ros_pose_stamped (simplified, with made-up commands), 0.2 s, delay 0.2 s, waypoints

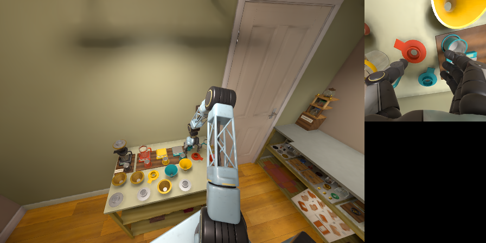R 681 -288 107, 1 -1 -100, 51 86 0, 87, tips 0 -56 176, 30 54 178, 0 54 178, -30 54 178. Base. Camera 18 163 1000, 73 -38 -58, -46 -89 0
pose: {position: {x: 0.6807, y: -0.2877, z: 0.1067}, orientation: {x: 0.265, y: 0.964, z: -0.001, w: 0.007}}
gripper: {position: 0.0875}
thumb: {thumb_x: 0.0000, thumb_y: -0.0565, thumb_z: 0.1760}
index: {index_x: 0.0303, index_y: 0.0537, index_z: 0.1779}
middle: {middle_x: 0.0000, middle_y: 0.0543, middle_z: 0.1781}
ring: {ring_x: -0.0303, ring_y: 0.0538, ring_z: 0.1780}
base: {forward: 0.0000, left: 0.0000, turn_left: 0.000}

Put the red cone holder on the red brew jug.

pose: {position: {x: 0.6613, y: -0.3250, z: 0.0647}, orientation: {x: 0.154, y: 0.988, z: 0.001, w: 0.002}}
gripper: {position: 0.0880}
thumb: {thumb_x: 0.0000, thumb_y: -0.0563, thumb_z: 0.1761}
index: {index_x: 0.0303, index_y: 0.0539, index_z: 0.1785}
middle: {middle_x: 0.0000, middle_y: 0.0546, middle_z: 0.1781}
ring: {ring_x: -0.0303, ring_y: 0.0547, ring_z: 0.1786}
base: {forward: 0.0005, left: 0.0000, turn_left: 0.000}
